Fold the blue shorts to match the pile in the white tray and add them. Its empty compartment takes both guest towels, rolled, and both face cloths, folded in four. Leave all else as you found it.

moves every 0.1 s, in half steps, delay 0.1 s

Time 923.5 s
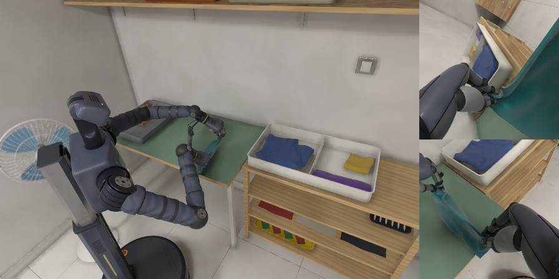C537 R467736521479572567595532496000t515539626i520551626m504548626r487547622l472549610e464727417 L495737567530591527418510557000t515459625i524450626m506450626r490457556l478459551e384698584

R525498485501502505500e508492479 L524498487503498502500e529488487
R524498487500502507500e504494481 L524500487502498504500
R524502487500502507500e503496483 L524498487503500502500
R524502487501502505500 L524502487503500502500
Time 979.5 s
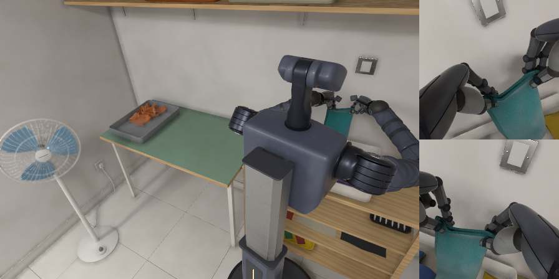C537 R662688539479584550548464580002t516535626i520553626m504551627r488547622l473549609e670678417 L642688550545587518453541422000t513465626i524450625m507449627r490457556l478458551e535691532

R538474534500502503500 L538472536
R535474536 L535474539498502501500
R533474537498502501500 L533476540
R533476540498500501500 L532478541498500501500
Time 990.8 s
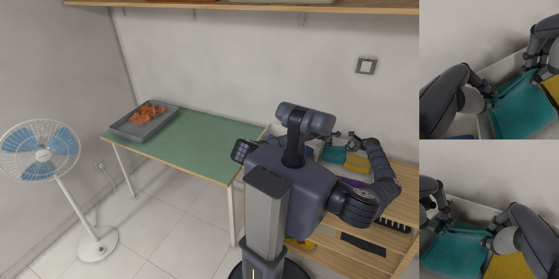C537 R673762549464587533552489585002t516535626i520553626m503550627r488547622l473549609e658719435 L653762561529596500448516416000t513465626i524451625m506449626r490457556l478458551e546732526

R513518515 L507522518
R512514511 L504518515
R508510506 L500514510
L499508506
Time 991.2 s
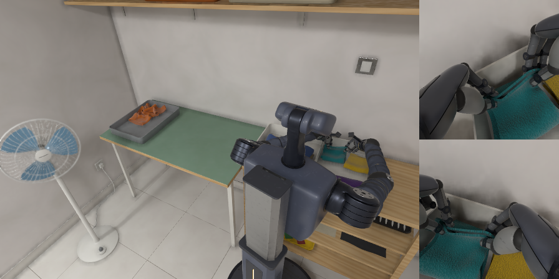C537 R675766552464587533552489585002t516535626i520553626m503550627r488547622l473549609e654718440 L654766564529596500448516416000t513465626i524451625m506449626r490457556l478458551e548732525

hold
R503500497
hold
hold
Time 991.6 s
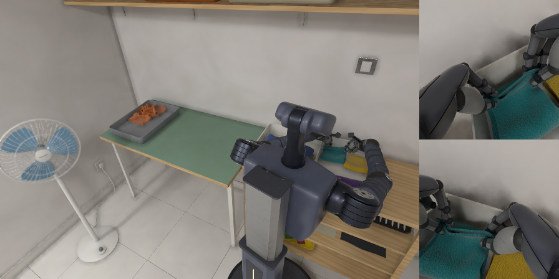C537 R675766553464587533552489585002t516535626i520553626m503550627r488547622l473549609e653717441 L655766564529596500449516416000t513465626i524451625m506449626r490457556l478458551e549732525

R503500497
R502502496
R501506494
R499506493 L496502501
R499506493
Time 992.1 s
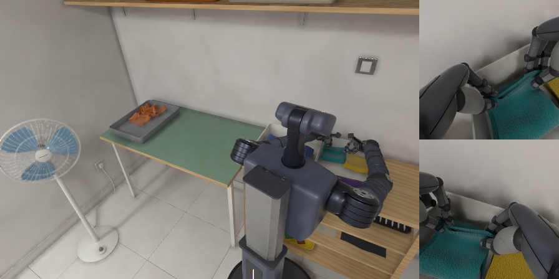C537 R675767552464587533552489585002t516535626i520553626m503550627r488547622l473549609e653718441 L655766564529596500449516416000t513465626i524451625m506449626r490457556l478458551e549732525

R499508493
R499508493
L496502501500500500500
R500502497
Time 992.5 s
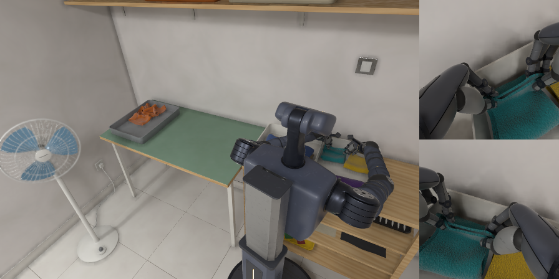C537 R674769551464587534552489585002t516535626i520553626m503550627r488547622l473549609e654720439 L654766564529596500449516416000t513465626i524451625m506449626r490457556l478458551e549732525

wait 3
Rt501522492i500491496m501494496r500502500l500501500 Lt503477492i498507497m499509495r500500501l501501501
Rt500511496i500499499m501502498r499508501l499506500 Lt503488495i499498499m500500497r500501502
Rt499498498i500509500m501511499r500513501l499513500 Lt502501498i500488501m500490499r500502505l501503505
Rt499493499i500512500m501512499r500516501l500515500 Lt502506499i499487500m500487499r500502509l501502508
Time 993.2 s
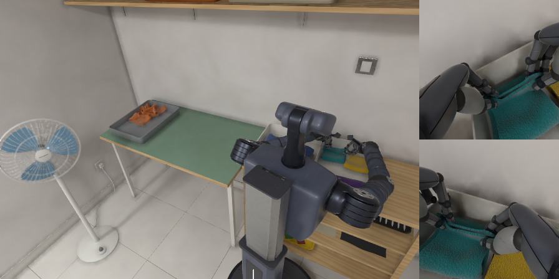C537 R674769551464587534552489585004t516536625i521555626m503553626r487552622l472552609e654720439 L654766564529596500449516416002t514464626i524448626m506447626r490458557l479459552e548733525

Rt499492499i500510499m501512499r501511500l500510500 Lt501508499i499487499m500488499
Rm500506500r500506499l501507500 Lm500494500l500500504
Rt500498500i500501500m500502500 Lt500502500i500497500
Ri500499500 Lm500501500
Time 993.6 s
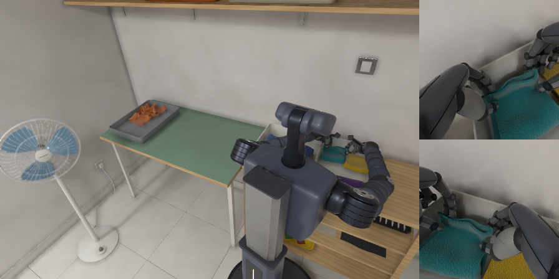C537 R674769551465587533552489585023t515529624i521566625m504566625r488565622l472566609e654720439 L654767564529596500449516416022t515471624i523434625m506434625r490459565l479461559e548733525

Rm500499500 Lm500501500
R499500498 Li500501500
hold
hold
hold
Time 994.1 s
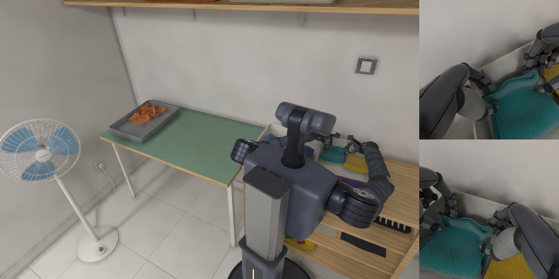C537 R674769550464587533552489585022t515528624i521565625m504565625r487565621l473567609e654720438 L654767564529596500449516416021t515471625i523435625m506435625r490459566l479461560e548733525

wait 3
R502490506 L503492503
R505478512 L504486505
R504468515 L505478503
R505462512 L504472502
R504458507 L501464502502500499500e499484511
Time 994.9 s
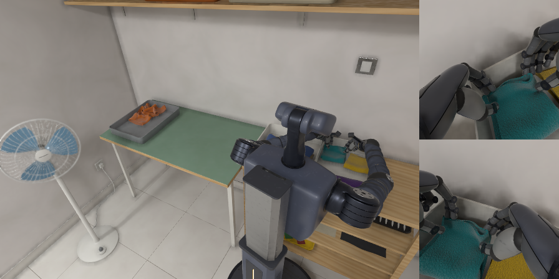C537 R675764553464587533552489585022t515528624i521565625m504565625r487565621l473567609e654716441 L655763565529596500449516416021t515471625i523435625m506435625r490459566l479461560e549731526

R502458499 L497462500
R500458490500500497500 L491462495502500499500
R499460483e533492468 L487460490
R499462477502500499500 L483460488500500497500
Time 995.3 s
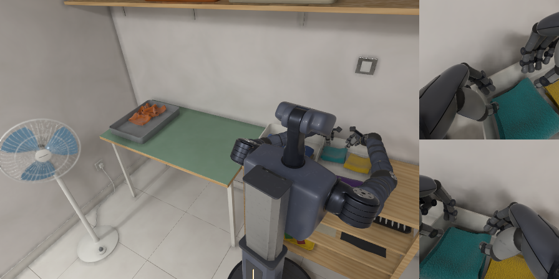C537 R675755552465588534552488585022t515528624i521565625m504565625r487565621l473567609e659714437 L654755564530595502449518416021t515471625i523435625m506435625r490459566l479461560e547729528

R500462474502500499500 L480460488
R498464476 L477464488
R498464476 L477466488502502499500
R498466473502500499500 L476468486
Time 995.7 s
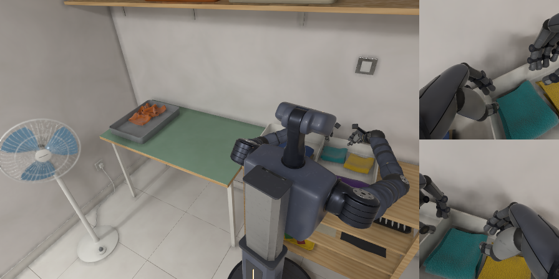C537 R675747547466588534552487584022t515528624i521565625m504565625r487565621l473567609e665713430 L649747562532595502449519416021t515471625i523435625m506435625r490459566l479461560e543728530

R497466471 L474468485
R497470468 L474468485499500498500
R499470467 L473470483
R498472466499500498500 L469472481e475494510
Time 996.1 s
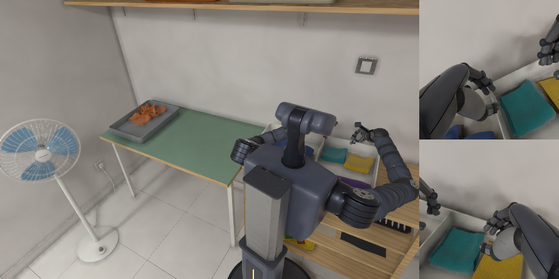C537 R675741541467588535552486584022t515528624i521565625m504565625r487565621l473567609e668713425 L644741559533594502449520416021t515471625i523435625m506435625r490459566l479461560e540728532

R498472466 L469474481502500499500e473492512
R497478471 L476480486e478496508
R499486480 L484488490
R500494490 L492494496
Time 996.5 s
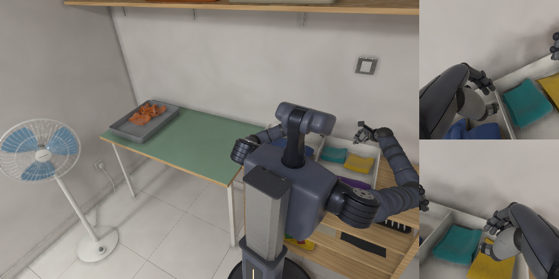C537 R674735534468588535552485584022t515528624i521565625m504565625r487565621l473567609e672711417 L638735555534594503449521416021t515471625i523435625m506435625r490459566l479461560e534727534

hold
R500500500
L499498498
R500500500502500499500
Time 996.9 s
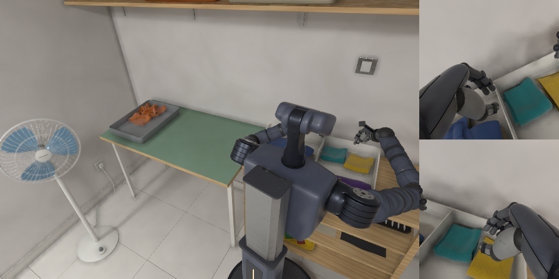C537 R674734533468588535552486584022t515528624i521565625m504565625r487565621l473567609e672711417 L637735555533594503449520416021t515471625i523435625m506435625r490459566l479461560e534727534

hold
hold
hold
B500500495
L500500500 B500500487
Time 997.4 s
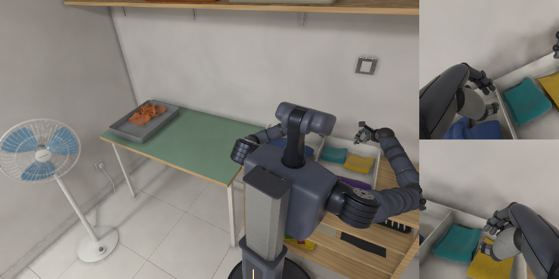C537 R674735533468588535552485584022t515528624i521565625m504565625r487565621l473567609e672712416 L637734555533594503449520416021t515471625i523435625m506435625r490459566l479461560e534727534

B500500477
R503498497 L503500497 B500500468
B500500459
R502500496 L503500497 B500500451
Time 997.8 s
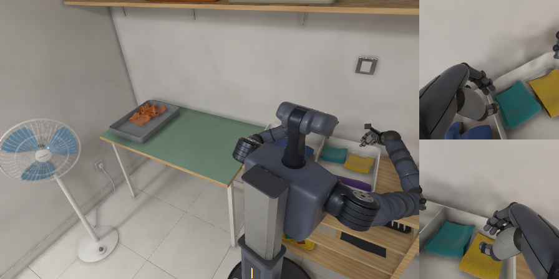C537 R681734525471588537557485581022t515528624i521565625m504565625r487565621l473567609e672711409 L646734549534594500444520420021t515471625i523435625m506435625r490459566l479461560e541727534

B500500443
L501498499500502500500 B500500437
R501498498 L501498498 B500500431
R501498498 B500500427
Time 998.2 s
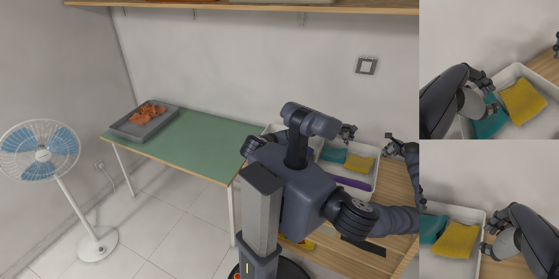C537 R701735497478588542571485568022t515528624i521565625m504565625r487565621l473567609e668712381 L670734527533594494429520433021t515471625i523435625m506435625r490459566l479461560e568727533

L499500497 B500500423
R499500497 B500500420
B500500418
B500500418
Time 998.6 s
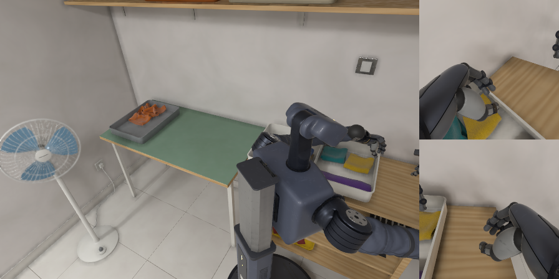C537 R715734464487588546584485552022t515528624i521565625m504565625r487565621l473567609e661712360 L691735500531594487417520448021t515471625i523435625m506435625r490459566l479461560e589727527

B500500419
B500500421
B500500423
B500500427
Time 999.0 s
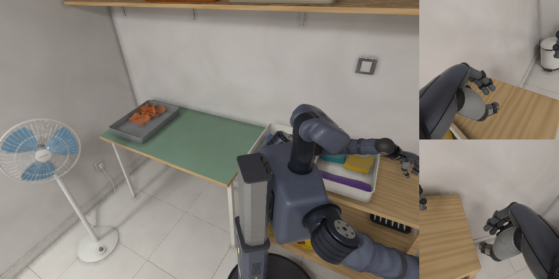C537 R722734422499588547594485531022t515528624i521565625m504565625r487565621l473567609e645712334 L708735462527594480407520470021t515471625i523435625m506435625r490459566l479461560e615727514

B500500432
B500500439
B500500446
R500500504 B500500453
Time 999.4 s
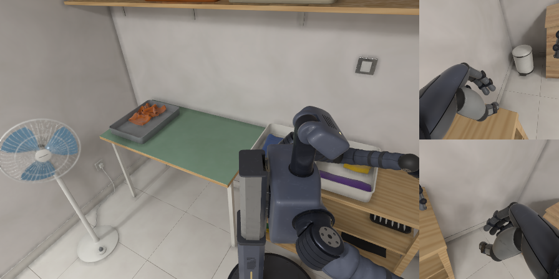C537 R719734382509588547599485508022t515528624i521565625m504565625r487565621l473567609e622712313 L715735425522594475402520492021t515471625i523435625m506435625r490459566l479461560e638727494

B500500461
L500500504 B500500470
R500498502 B500500479
B500500488
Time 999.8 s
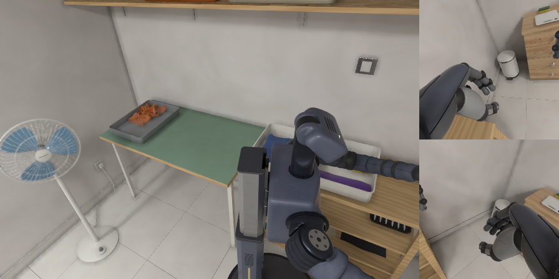C537 R715735365514588545599485498022t515528624i521565625m504565625r487565621l473567609e614712307 L715734408519594473402520502021t515471625i523435625m506435625r490459566l479461560e644727486

R501498504 L499498504 B499500496
B495500500
L500500502 B489500500
B483500498
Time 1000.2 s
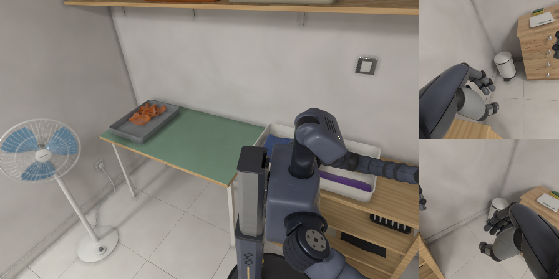C537 R714735362515588545599485496022t515528624i521565625m504565625r487565621l473567609e611712306 L714735405518594472402520504021t515471625i523435625m506435625r490459566l479461560e645727485

B478500497
B472500496
L498498500500498500500 B466500495
B461500494
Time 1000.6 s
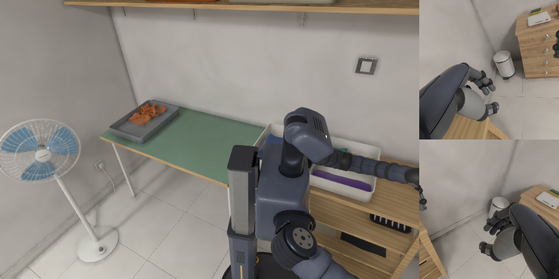C537 R705735363515588545599485496022t515528624i521565625m504565625r487565621l473567609e601711308 L705735406518594472402520505021t515471625i523435625m506435625r490459566l479461560e637727486

B457500494
B452500494
B447500493
B443500492
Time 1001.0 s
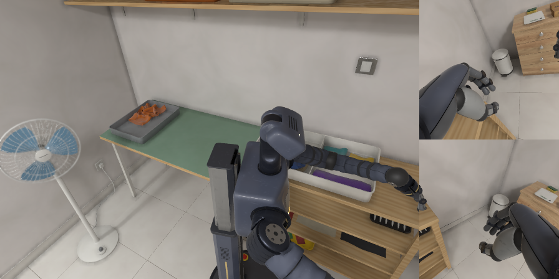C537 R686734365516588545599485494022t515528624i521565625m504565625r487565621l473567609e582711312 L687735408518594472402520505021t515471625i523435625m506435625r490459566l479461560e620727489

B439501491
B436501491
B433500492
B431500493
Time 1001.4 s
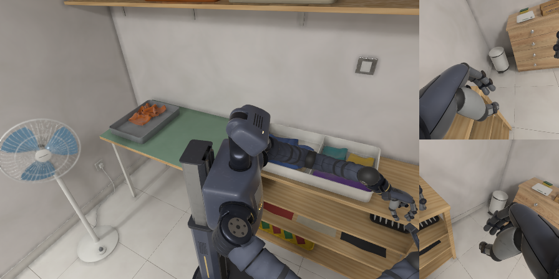C537 R659734368517588544598485491022t515528624i521565625m504565625r487565621l473567609e554712317 L662734411517594471402520508021t515471625i523435625m506435625r490459566l479461560e597727494

B429501490
B428501489
B427501491
R500500500 B426500492
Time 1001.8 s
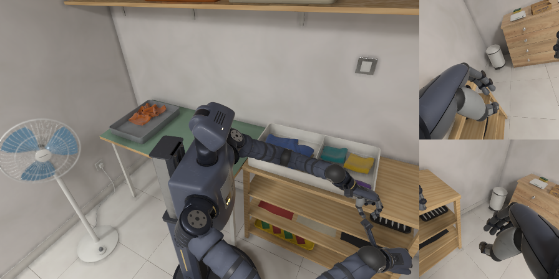C537 R624734374519588544598485488022t515528624i521565625m504565625r487565621l473567609e513712327 L628734417516594471403520511021t515471625i523435625m506435625r490459566l479461560e562727502

B426501492
B426501490
B427501491
B429500492
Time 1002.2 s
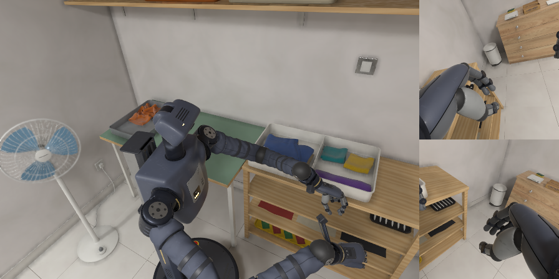C537 R596734379520588543598485486022t515528624i521565625m504565625r487565621l473567609e488712334 L601734422515594470403520514021t515471625i523435625m506435625r490459566l479461560e541727508

B431500492
B433501491
B436501490
B439501492
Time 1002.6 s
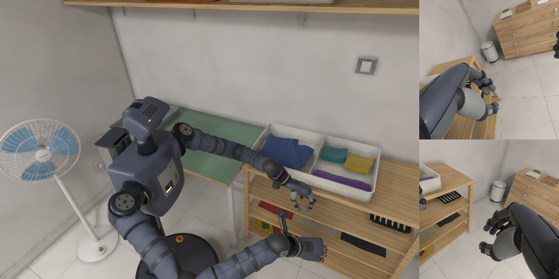C537 R562734387521588542597485483022t515528624i521565625m504565625r487565621l473567609e450712346 L568734429515594470403520516021t515471625i523435625m506435625r490459566l479461560e508727518

B443500494
B447500495
B451500494
B455500493
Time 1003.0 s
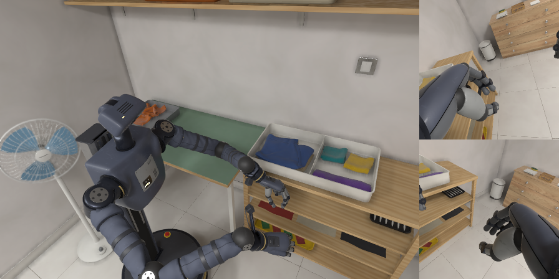C537 R541734392522588542597485481022t515528624i521565625m504565625r487565621l473567609e431712352 L548734435514594470404520518021t515471625i523435625m506435625r490459566l479461560e492727524

B461500494
B466500495
B471500496
B477500497
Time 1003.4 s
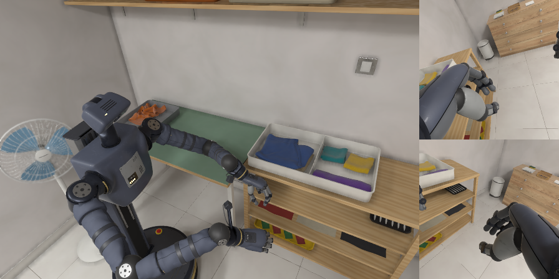C537 R523734397523588542597485480022t515528624i521565625m504565625r487565621l473567609e413712359 L531734439514594469404520520021t515471625i523435625m506435625r490459566l479461560e477727529

B483500498
B489500499
B494500499
B499500503
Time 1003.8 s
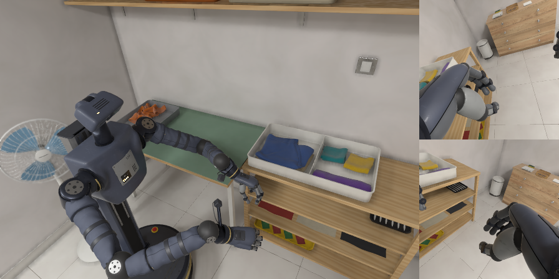C537 R515734399523588542597485479022t515528624i521565625m504565625r487565621l473567609e405712362 L523734441514594469404520520021t515471625i523435625m506435625r490459566l479461560e469727531

B501500511
B502500521
R501500504 B502500531
L499500504 B502500540
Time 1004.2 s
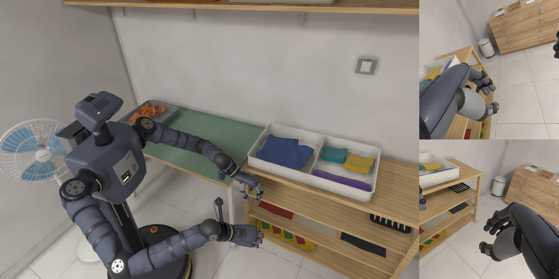C537 R518735403522588542597485482022t515528624i521565625m504565625r487565621l473567609e408712363 L525734445514594470404520518021t515471625i523435625m506435625r490459566l479461560e468727534

B502500549
R501500502 B503500556
R501500504 L500498502 B503500562
B504500568
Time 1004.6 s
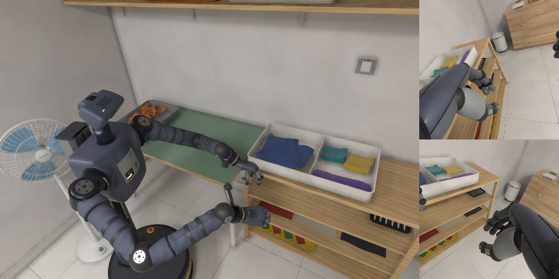C537 R528734426515588545599485496022t515528624i521565625m504565625r487565621l473567609e425712371 L528734469518594472402520504021t515471625i523435625m506435625r490459566l479461560e460727549

R498498502500498500500 B504500573
L500500502 B504500577
B504500579
L498500502 B504500581
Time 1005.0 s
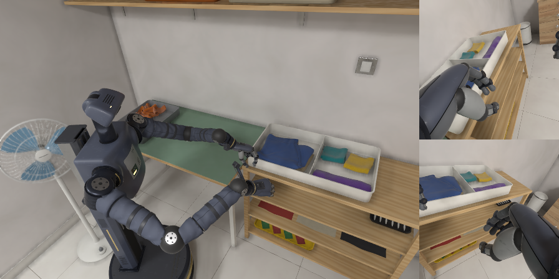C537 R537735463505588547597485518022t515528624i521565625m504565625r487565621l473567609e448712387 L528734505524594477404520483021t515471625i523435625m506435625r490459566l479461560e444727568

R500500502 B504501582
B504501581
B505500578
B504500575
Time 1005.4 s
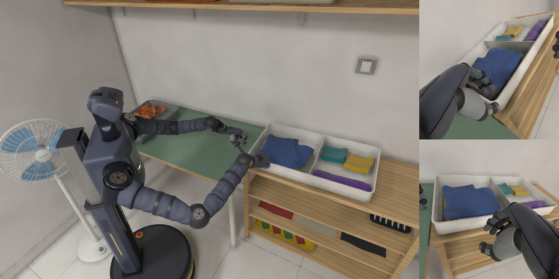C537 R537735506493588547590485541022t515528624i521565625m504565625r487565621l473567609e470712411 L518735545529594483411520460021t515471625i523435625m506435625r490459566l479461560e421727586

B504500571
R499498497 B503500566
B503500559
B503500552
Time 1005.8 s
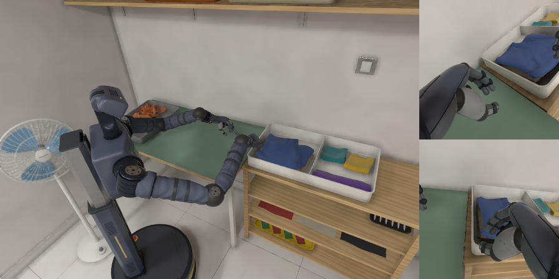C537 R528734543483588544579485559022t515528624i521565625m504565625r487565621l473567609e483712435 L502735577532594490421520442021t515471625i523435625m506435625r490459566l479461560e398727596

L502498497 B503500543
R502500497 B502500534
B501500525
B501500516
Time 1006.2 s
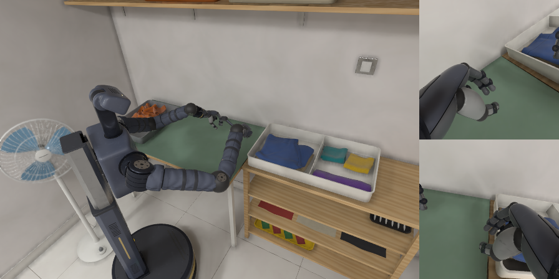C537 R519734565477588542570485570022t515528624i521565625m504565625r487565621l473567609e489712452 L489734595533594494430520431021t515471625i523435625m506435625r490459566l479461560e383727599

R501500496500502500500 L501500496 B501500507
L502500497 B508500507
B522500516
B537501529
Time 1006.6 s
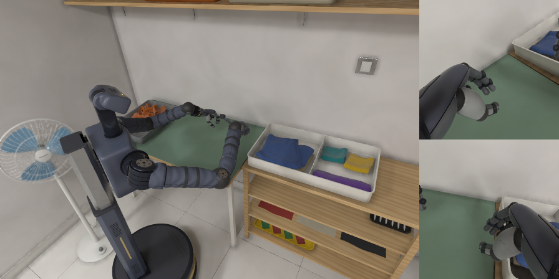C537 R517734570477588541569485571022t515528624i521565625m504565625r487565621l473567609e491712457 L485734599533594495432520429021t515471625i523435625m506435625r490459566l479461560e381727601

R506508512 L505508509 B548502539
L502508510 B555502544
R499500504 B557502544
B554502543
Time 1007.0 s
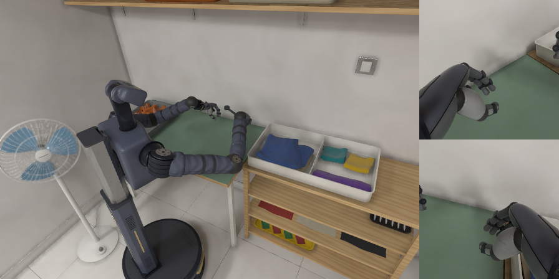C537 R523735598472588538561485578022t515528624i521565625m504565625r487565621l473567609e508712482 L488735623533594499440520422021t515471625i523435625m506435625r490459566l479461560e383727613

B546502538
B534501528
R496496495 B520501515
R498494491 L498492491
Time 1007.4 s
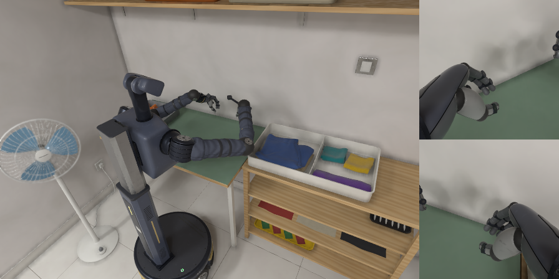C537 R525735627468588534551486585022t515528624i521565625m504565625r487565621l473567609e523712509 L487735648533594502449520416021t515471625i523435625m506435625r490459566l479461560e384727626

hold
hold
hold
hold
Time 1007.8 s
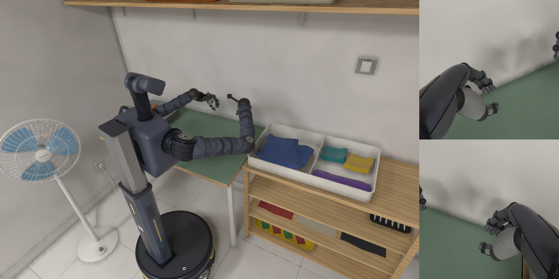C537 R524734628468588535551485585022t515528624i521565625m504565625r487565621l473567609e524712512 L487734648533594503450520416021t515471625i523435625m506435625r490459566l479461560e384727627

hold
hold
hold
hold
